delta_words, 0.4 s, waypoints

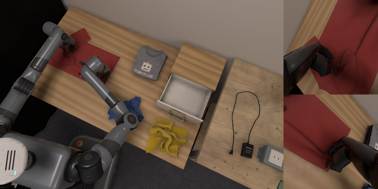R -260 1162 479, -20 88 -42, 38 47 80, 32, tips 17 22 123, 26 71 125, 6 70 124, -15 70 121. L -487 1163 673, -36 90 -25, -74 -43 -51, 27, tips 16 -25 124, 25 -68 125, 6 -68 125, -15 -69 121. Base. Camera 1196, 0 95 30, 100 0 0

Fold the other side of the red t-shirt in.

R right 14 up 18 away 34 tipaway 9 ccw 2 tipright 4 close 2t500501500i500500500m500501500r500501500 L right 15 up 23 away 24 tipaway 5 ccw 2 tipright 7 open 3t500501500i500498500m500498500r500500500
